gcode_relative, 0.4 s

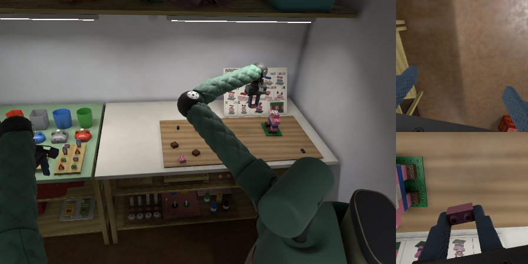R 193 -1006 184, 0 0 -100, 87 49 0, 30. L 864 -52 326, 0 0 -100, 0 100 0, 110. Base. Camera 268 564 1071, 12 -81 -58, -98 -18 6

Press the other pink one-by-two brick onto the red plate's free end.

T1 G91 G1 X-85.3 Y-42.7 Z0.5 A0.2 B-0.3 C-8.8 S0.0
